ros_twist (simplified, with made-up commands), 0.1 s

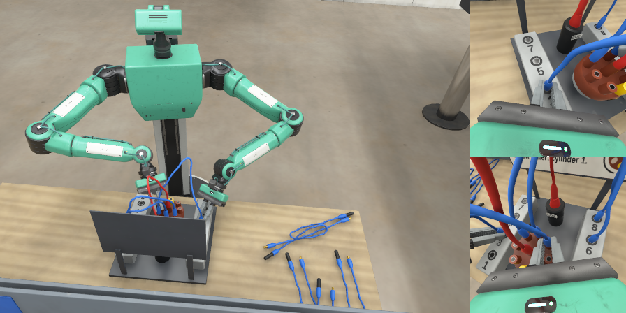R 637 -65 136, 69 19 -70, 27 -96 0, 15. L 667 98 85, 53 -50 -69, -68 -73 0, 15. Base. Camera 1588 14 1219, -73 16 -66, 18 98 4

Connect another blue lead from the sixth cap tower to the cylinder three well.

right_twist: {linear: {x: 0.000, y: 0.000, z: 0.000}, angular: {x: 0.00, y: 0.00, z: 0.00}}
right_gripper: {position: 0.000}
left_twist: {linear: {x: -0.002, y: 0.002, z: 0.012}, angular: {x: 0.00, y: 0.00, z: 0.00}}
left_gripper: {position: 0.000}
cmd_vel: {linear: {x: 0.000, y: 0.000}, angular: {z: 0.00}}
